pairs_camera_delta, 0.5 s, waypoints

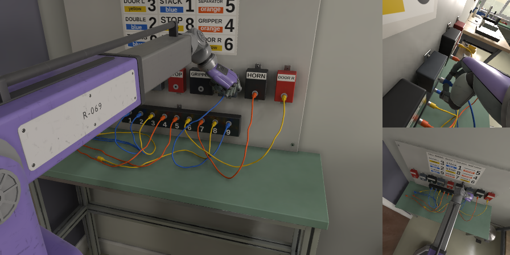R 118 -109 1064, 3 69 72, 96 18 -21, 0, tips 17 36 104, 19 58 103, 7 33 70, -8 29 64, -17 31 56. Base. Camera 1367, -1 -91 -42

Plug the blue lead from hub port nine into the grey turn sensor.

position x=+1 y=-4 z=+10 rotation rx=-0.1 ry=-0.2 rz=+0.0 thumb thumb_x=+4 thumb_y=+20 thumb_z=-14 index index_x=+4 index_y=-18 index_z=-13 middle middle_x=+0 middle_y=+0 middle_z=+0 ring ring_x=+0 ring_y=+0 ring_z=-1 little little_x=+1 little_y=+0 little_z=+1 | base forward=+0 left=+0 turn_left=+0.0
